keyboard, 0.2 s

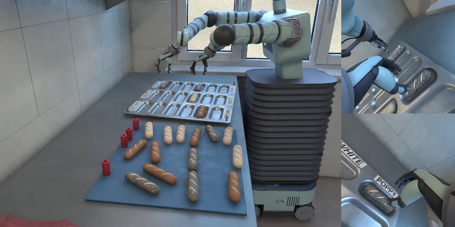R -41 411 1605, -1 100 0, -96 -1 27, 40, tips 13 13 105, 18 66 106, 3 66 105. L 152 411 1555, 0 100 0, 97 0 -26, 40, tips 13 -13 105, 18 -66 106, 3 -66 106. Base. Camera 1270, 0 39 92, 100 1 0

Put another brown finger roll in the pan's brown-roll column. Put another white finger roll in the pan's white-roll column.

R> w2 L> w2 B 2 14 0.4
